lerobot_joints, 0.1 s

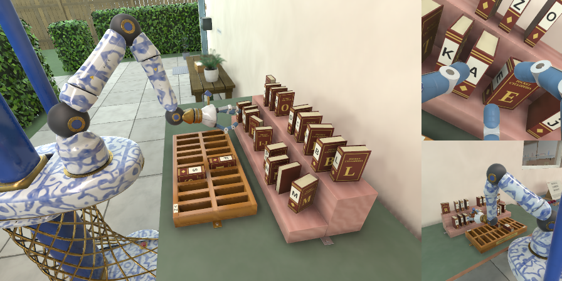R joints -43 44 -25 130 13 -66 107, 618 149 1005, 97 14 -20, 14 -99 -3, 50, tips 0 -33 147, 29 17 147, -29 16 146. Torso joints 580. Base. Camera 430 -666 1430, 8 83 -55, 99 -14 -7
{"j1.pos": -42.8, "j2.pos": 44.5, "j3.pos": -25.0, "j4.pos": 130.2, "j5.pos": 12.7, "j6.pos": -66.2, "j7.pos": 106.8, "grip.pos": 35, "thumb_x.pos": 0.0, "thumb_y.pos": -33.0, "thumb_z.pos": 146.9, "index_x.pos": 28.8, "index_y.pos": 16.7, "index_z.pos": 146.7, "middle_x.pos": -28.6, "middle_y.pos": 16.3, "middle_z.pos": 146.4, "t1.pos": 579.5, "forward.pos": 0.0, "left.pos": 0.0, "turn_left.pos": 0.0}

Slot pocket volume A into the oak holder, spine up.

{"j1.pos": -41.1, "j2.pos": 48.7, "j3.pos": -25.2, "j4.pos": 127.5, "j5.pos": 9.3, "j6.pos": -71.5, "j7.pos": 108.5, "grip.pos": 35, "thumb_x.pos": 0.0, "thumb_y.pos": -32.9, "thumb_z.pos": 147.0, "index_x.pos": 28.4, "index_y.pos": 16.3, "index_z.pos": 146.7, "middle_x.pos": -28.9, "middle_y.pos": 16.4, "middle_z.pos": 146.5, "t1.pos": 579.6, "forward.pos": 0.0, "left.pos": 0.0, "turn_left.pos": 0.0}
